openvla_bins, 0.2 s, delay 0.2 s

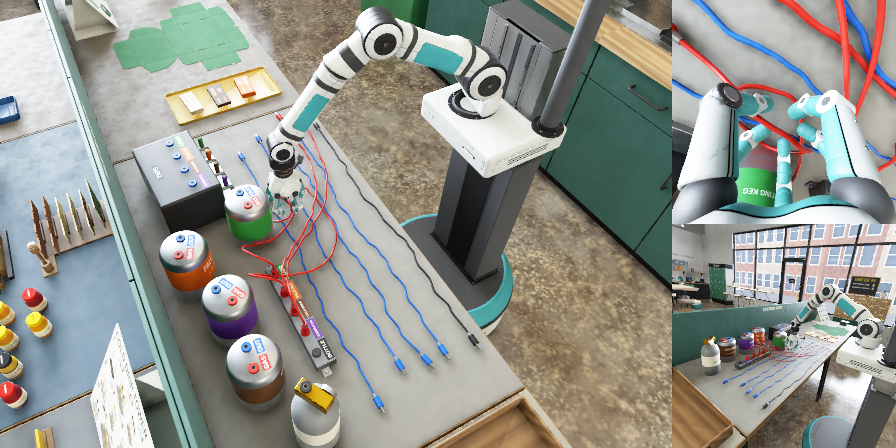R -155 -60 1661, 0 63 77, 17 76 -62, 44, tips 0 -32 142, 21 -7 140, 15 21 141, -19 26 141, -23 -7 140. Base. Camera 1285, 0 -63 -78

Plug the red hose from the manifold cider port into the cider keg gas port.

128 124 123 128 128 128 119 128 128 128 128 128 128 128 128 128 128 128 128 128 128 128 128 128 128
